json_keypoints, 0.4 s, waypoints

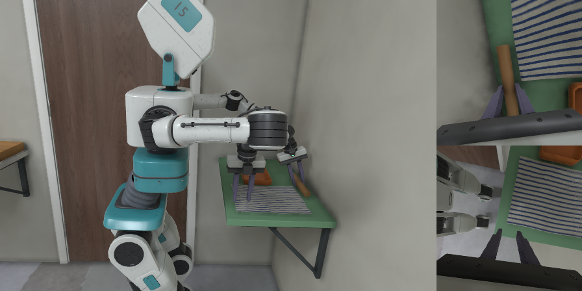R 336 -92 77, 1 13 -99, 100 -1 1, 40. L 671 167 22, 36 -3 -93, -93 6 -36, 33. Base. Camera 130 -967 548, 12 95 -29, 99 -10 6
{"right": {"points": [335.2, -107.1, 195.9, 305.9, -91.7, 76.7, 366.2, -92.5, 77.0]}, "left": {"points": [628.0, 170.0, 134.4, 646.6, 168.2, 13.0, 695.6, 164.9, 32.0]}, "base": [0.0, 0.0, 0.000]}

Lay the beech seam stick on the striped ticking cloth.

{"right": {"points": [334.7, -106.0, 194.7, 305.2, -90.7, 75.6, 365.5, -91.1, 75.8]}, "left": {"points": [627.2, 170.0, 152.2, 649.6, 168.0, 32.4, 689.3, 165.6, 47.4]}}
